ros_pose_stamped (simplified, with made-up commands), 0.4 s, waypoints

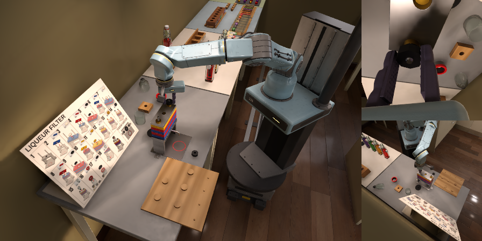R 684 -67 1057, -1 -1 -100, 92 -40 -1, 28. Base. Camera 1024 636 1689, -37 -62 -69, -87 50 1
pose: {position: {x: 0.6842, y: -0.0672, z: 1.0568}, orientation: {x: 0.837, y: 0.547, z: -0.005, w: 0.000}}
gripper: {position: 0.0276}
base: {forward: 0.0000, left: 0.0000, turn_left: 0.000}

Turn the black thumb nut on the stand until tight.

pose: {position: {x: 0.6736, y: -0.0756, z: 1.0577}, orientation: {x: 0.995, y: 0.102, z: -0.004, w: 0.004}}
gripper: {position: 0.0181}
base: {forward: -0.0001, left: -0.0001, turn_left: 0.000}
